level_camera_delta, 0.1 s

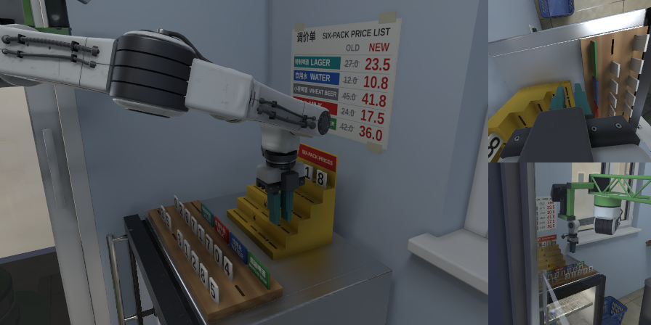R 77 352 711, 1 100 0, -89 1 -45, 21. Base. Camera 492, 0 30 95, 100 1 0

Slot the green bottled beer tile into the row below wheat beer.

R469528465500500501500 B500500500
